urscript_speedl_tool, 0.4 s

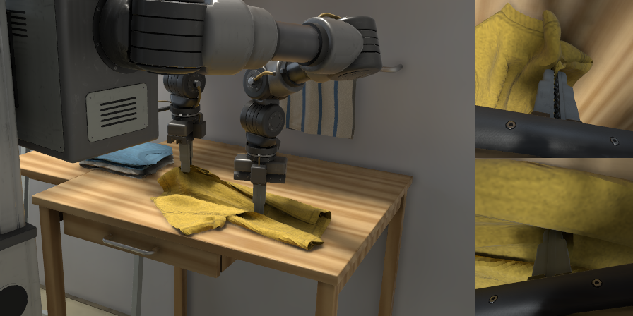R 61 509 1217, 0 100 0, 99 0 -16, 0. L -109 452 1337, 2 100 6, 30 -6 95, 3. Base. Camera 524, 1 31 95, 100 -3 0

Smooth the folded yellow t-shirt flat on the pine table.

speedl(in_tool([0.000, 0.000, 0.000, 0.00, 0.00, 0.00]), a=5) # right
rq_move(254) # right
speedl(in_tool([0.001, 0.001, 0.000, 0.00, 0.00, 0.00]), a=5) # left
rq_move(254) # left
set_base([0.000, 0.000, 0.000])
